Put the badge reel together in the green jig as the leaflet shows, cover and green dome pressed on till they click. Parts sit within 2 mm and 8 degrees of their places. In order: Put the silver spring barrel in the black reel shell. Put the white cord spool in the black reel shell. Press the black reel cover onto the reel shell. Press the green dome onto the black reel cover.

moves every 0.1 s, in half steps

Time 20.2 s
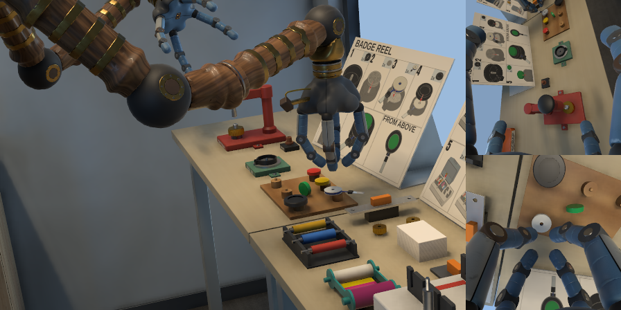C517 R540627638499600500520500598032t500474679i525500679m500526679r474500679e461568569 L469577757552556436424497435195t500610679i610500679m500390679r390500679e366579732

hold
hold
R493512494
R490528491501502498500
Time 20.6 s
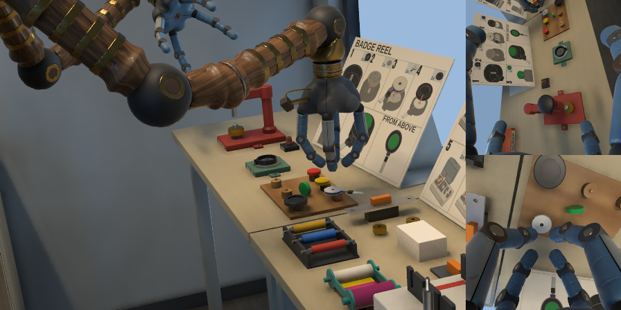C517 R539628637499600500520500598032t500474679i525500679m500526679r474500679e461568569 L469577756552556436424497435195t500610679i610500679m500390679r390500679e366579732

R490538491
R493538494
R495536495
R497528497
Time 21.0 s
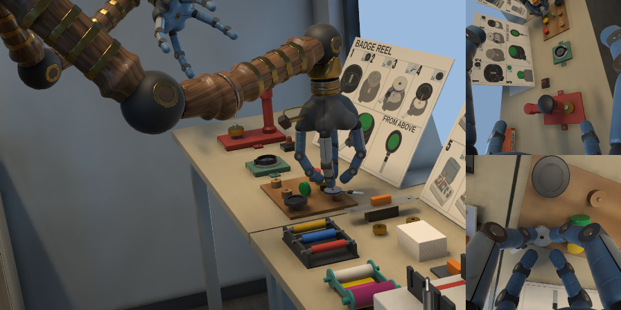C517 R538637636500600500521500598032t500474679i525500679m500526679r474500679e458570568 L469577756552556436424497435195t500610679i610500679m500390679r390500679e366579732

R499518498
R499512498
hold
hold
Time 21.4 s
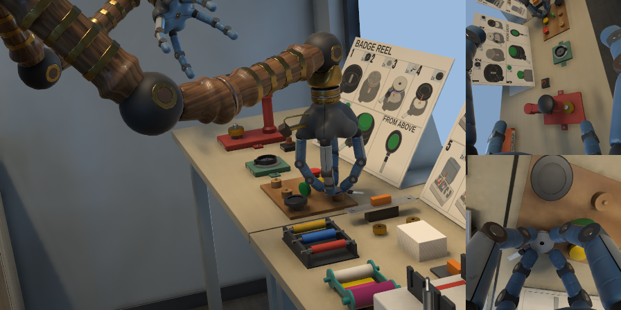C517 R538640636500600500521500598032t500474679i525500679m500526679r474500679e457571569 L469577757552556436424497435195t500610679i610500679m500390679r390500679e366579732

Ri498500500m500497500
Ri492500500m500491500
Ri488500500m500488500
Rt500501500i493500500m500493500r501500500
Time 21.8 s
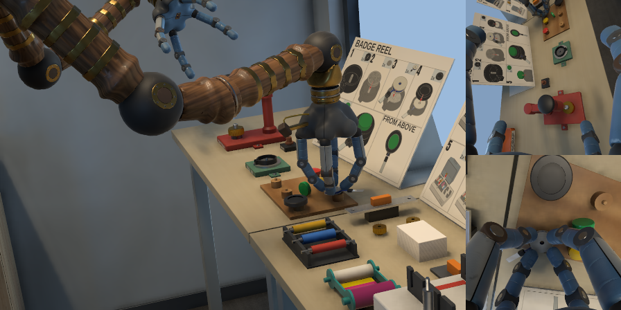C517 R538639636500600500521500598025t500474679i519500680m500519680r474500679e457571569 L469577757552556436424497435195t500610679i610500679m500390679r390500679e366579732

Rt500504498i499500497m500498497r506500498
Rt500506497i497500495m500497495r508500496
Ri497500496m500497496r507500497
hold
R499500498t500500501i499500499m500500499r502500499
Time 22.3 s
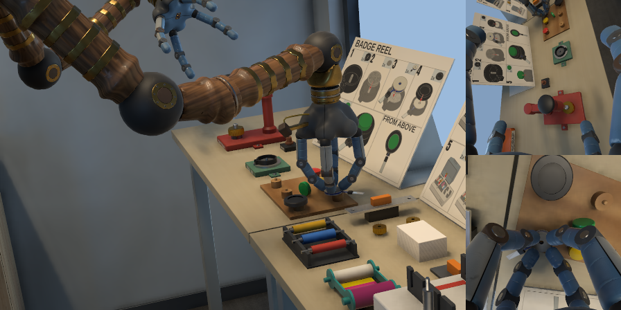C517 R538640636500600500521500598019t500479677i520500677m500518677r478500677e457571569 L469577756552556436424497435195t500610679i610500679m500390679r390500679e366579732

hold
Ri498500499m500499499
Rt500500499i497500498m500498499r504500498
R499496498t500501499i496500498m500497499
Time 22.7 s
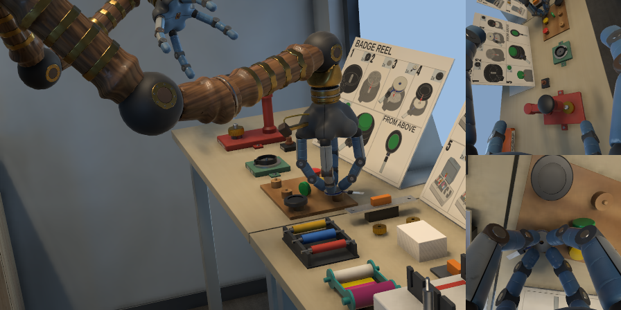C517 R538640636500600500521500598020t500479677i520500677m500518676r478500677e457571569 L469577756552556436424497435195t500610679i610500679m500390679r390500679e366579732

R499492498
R498484499t500499500i498500499m500499500r502500499
R496478501
R494474507
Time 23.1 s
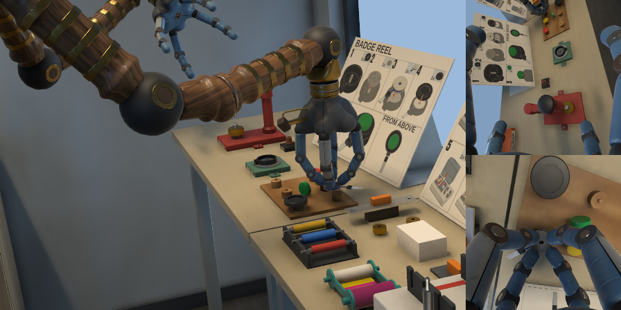C517 R538637636500600500521500598020t500478677i520500677m500518677r478500677e457571568 L469577756552556436424497435195t500610679i610500679m500390679r390500679e366579732

R492472514i499500499m500501500r501500499
R488476521498510499500
R484482527498520499500i499500500
R481490532500528500500
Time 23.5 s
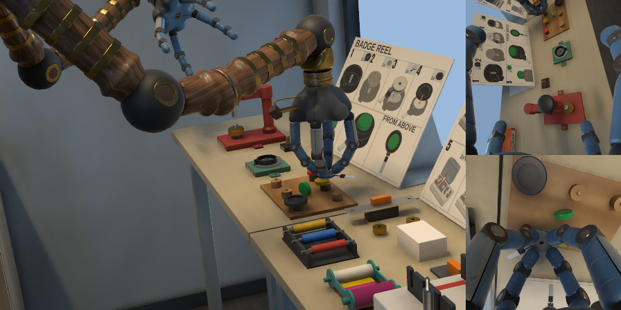C517 R535632642500600500531500595021t500478677i520500677m500519677r478500677e458570571 L469577757552556436424497435195t500610679i610500679m500390679r390500679e366579732

R481496532502534501500e502494521
R481498532500536500500i498500499m500499500r502500500e502494521
R483498531500536500500t500501500m500498499r503500499
R481498532500534500500i497500498
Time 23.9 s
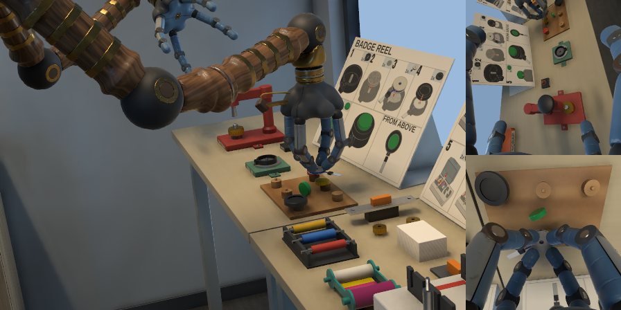C517 R531632650500600499556500583020t500479677i520500677m500518676r478499677e457570576 L469577756552556436424497435195t500610679i610500679m500390679r390500679e366579732

R481498532500534500500t500502500i496500498m500497499r504500498
R481498532502536501500
R481498532502536501500
R481498532501536498500
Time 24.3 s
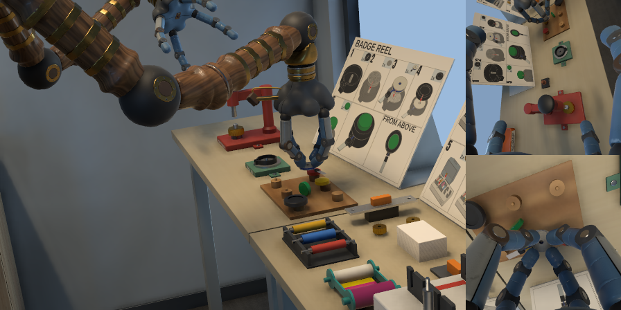C517 R527631657500600500574500567019t500479677i520499677m500518677r478499677e455570581 L469577757552556436424497435195t500610679i610500679m500390679r390500679e366579732

R481498532501534498500
R481498532500534500500
R481500532500536500500
R482498532500536500500
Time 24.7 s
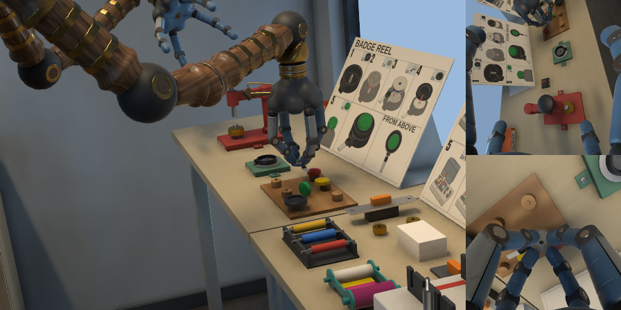C517 R523631664500600499590500544019t500479677i520499677m500518677r478499677e454570587 L469577757552556436424497435195t500610679i610500679m500390679r390500679e366579732

R481498532500534500500
R481498532502534499500
R481498532502536499500
R481498532500536500500
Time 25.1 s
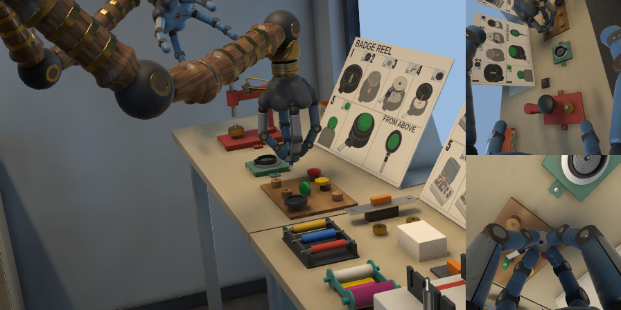C517 R520632672500600500598500517019t500479677i520499677m500518677r478499677e452570593 L469577757552556436424497435195t500610679i610500679m500390679r390500679e366579732

R481498532500534500500
R482498532500534500500
R481498532501536498500
R481498530501536498500
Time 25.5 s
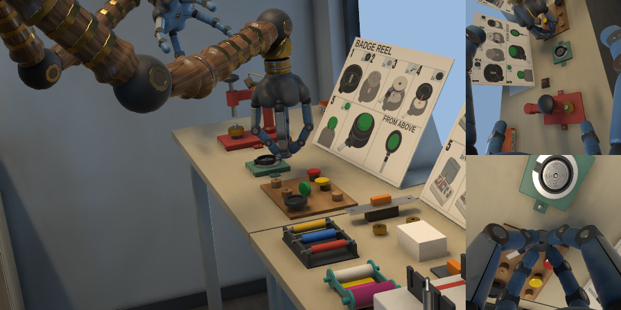C517 R516631680500600499599500490019t500479677i520499677m500518677r478499677e450568599 L469577757552556436424497435195t500610679i610500679m500390679r390500679e366579732

R481498530500534500500
R481496532502536501500
R481498532502536501500
R481498532501534498500
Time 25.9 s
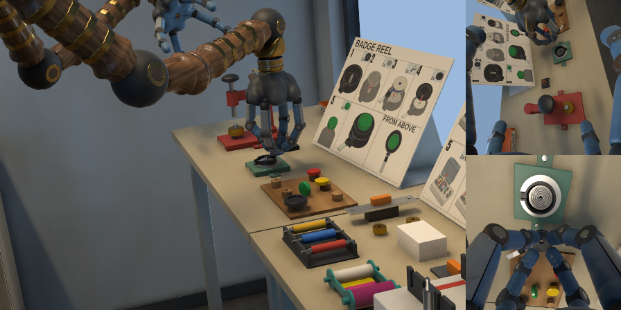C517 R512632687499600500593501463019t500479677i520499677m500518677r478499677e448567605 L469577757552556436424497435195t500610679i610500679m500390679r390500679e366579732

R480496534501534498500
R481498532500536500500
R481500530500536500500
R482504528500534500500
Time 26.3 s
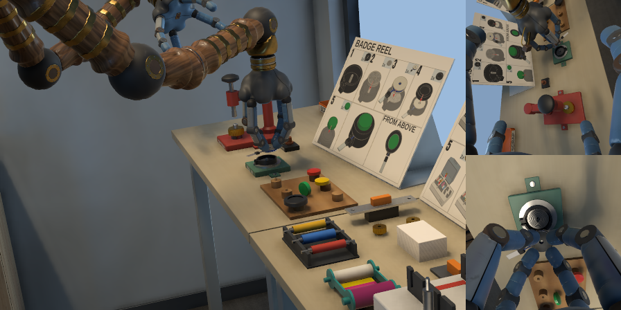C517 R507632696499600499577500436019t500479677i520499677m500518677r478499677e446565611 L469577757552556436424497435195t500610679i610500679m500390679r390500679e366579732

R484506527502534499500
R488510520502536499500
R491512510500534500500e502490515
R495508503500528500500e504490509
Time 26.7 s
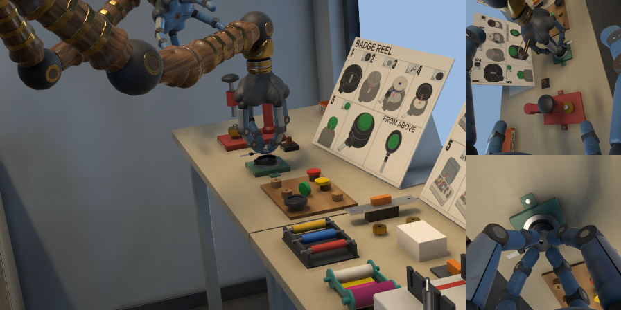C517 R505635700499600499557500418019t500479677i520499677m500518677r478499677e445563615 L469577757552556436424497435195t500610679i610500679m500390679r390500679e366579732

R498506499501522498500
R499502498501512498500
hold
R499498498502500501500t500501499i497501498m500499499r503501498
